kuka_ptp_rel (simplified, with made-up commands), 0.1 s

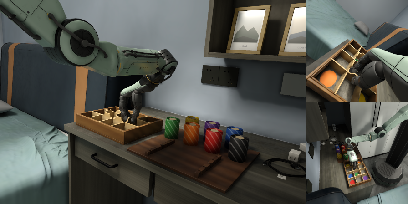R joints 25 45 45 40 -92 -96, 708 -153 59, 5 3 -100, 34 94 5, 7, tips 19 43 149, 31 69 150, 9 68 150, -13 52 67. Torso joints 626. Camera -85 -465 311, 94 27 -21, 29 -96 6

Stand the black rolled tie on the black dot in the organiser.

PTP_REL {A1 0.01, A2 0.00, A3 0.07, A4 0.00, A5 -0.06, A6 0.04}
GRIP(13.3)
SET_ring({ring_x 0.0, ring_y -1.2, ring_z 2.5})
